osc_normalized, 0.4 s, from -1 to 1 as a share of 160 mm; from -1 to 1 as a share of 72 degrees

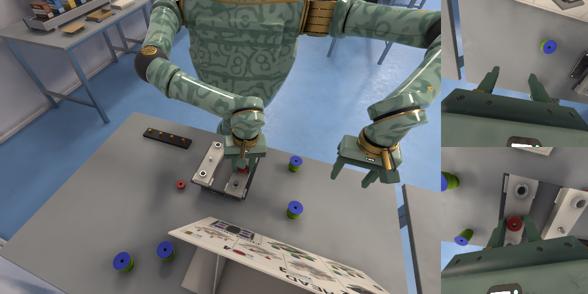R 462 86 105, 1 0 -100, 28 -96 0, 38. L 479 360 167, 1 1 -100, -13 -99 -1, 62. Base. Camera 855 129 655, -63 -17 -76, -24 97 -3

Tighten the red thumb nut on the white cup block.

[-0.001, 0.001, 0.002, -0.006, 0.001, 0.650, 0.31, 0.000, 0.000, 0.000, 0.000, 0.000, 0.000, -0.13, 0.000, 0.000, 0.000]
